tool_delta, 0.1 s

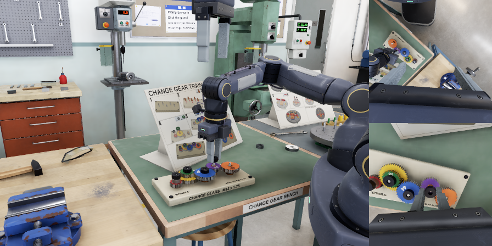R 99 368 846, 1 100 0, 71 -1 70, 25. L 61 32 601, 0 100 0, -42 0 -91, 110. Base. Camera 449, 0 29 96, 100 -1 0

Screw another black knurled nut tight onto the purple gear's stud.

R500499503500500500475 L500500500500500500500 B500500500
